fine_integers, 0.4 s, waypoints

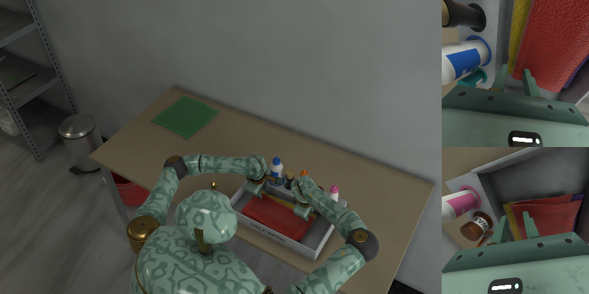R 603 -91 68, 27 0 -96, -96 -1 -27, 32. L 603 111 66, 26 1 -96, -96 1 -26, 32. Base. Camera -312 -472 1379, 55 46 -70, 58 -81 -8
60283,-9123,6799,-20824,20691,-2791,3177,60336,11096,6633,-20638,20831,-2619,3202,0,0,0

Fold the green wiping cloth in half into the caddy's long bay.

58888,-8892,10799,-20856,20752,-2728,4177,58941,11328,10633,-20653,20868,-2555,4202,-6,-59,0
